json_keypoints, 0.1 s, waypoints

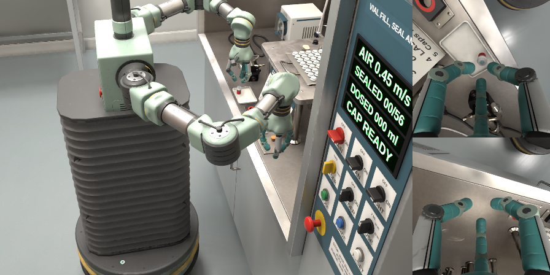R 449 -371 125, 0 0 -100, 26 96 0, 34, tips 0 -25 147, 22 13 147, -22 12 147. L 478 140 83, 1 0 -100, -100 10 -1, 23, tips 0 20 147, 17 -10 146, -17 -10 147. Base. Camera -29 -1459 1093, 18 76 -62, 98 -22 1
{"right": {"points": [448.5, -370.9, 245.5, 441.7, -396.9, 125.5, 456.0, -345.0, 125.5], "thumb": [0.0, -24.7, 146.9], "index": [21.6, 12.6, 146.8], "middle": [-21.8, 12.4, 146.7]}, "left": {"points": [477.9, 140.3, 203.0, 457.0, 142.2, 82.8, 500.0, 138.0, 83.1], "thumb": [0.0, 19.5, 146.6], "index": [17.0, -9.9, 146.0], "middle": [-17.0, -9.9, 146.9]}, "base": [0.0, 0.0, 0.000]}

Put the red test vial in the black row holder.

{"right": {"points": [448.5, -371.9, 244.9, 442.1, -397.9, 124.9, 455.9, -346.0, 125.0], "index": [21.9, 12.7, 146.9], "middle": [-21.2, 12.7, 146.9]}, "left": {"points": [478.1, 142.2, 189.8, 457.0, 144.6, 69.7, 499.8, 140.4, 69.8], "thumb": [0.0, 19.6, 146.7], "index": [17.1, -9.8, 146.0], "middle": [-16.0, -9.4, 146.0]}, "base": [0.6, -0.5, 0.001]}
